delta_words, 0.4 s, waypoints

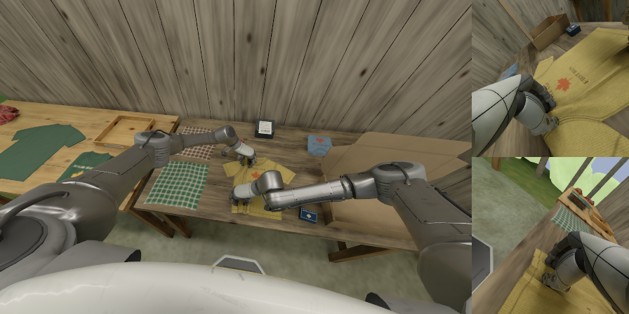R 24 718 288, 0 100 0, -99 0 14, 19, tips 16 34 133, 24 70 135, 6 70 135, -11 72 131. L 58 718 512, 0 100 0, -99 0 14, 20, tips 16 -33 134, 25 -69 135, 6 -70 135, -11 -72 131. Base. Head 9 52. Camera 735, 0 79 62, 100 0 0

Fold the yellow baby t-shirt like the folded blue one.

R right 1 down 4 tipaway 0 open 1t499502500i501500500m500500500r500495500 L left 1 down 4 tipaway 0 open 8t500505501i500496501m500498501r500501500 B500500500 E498500
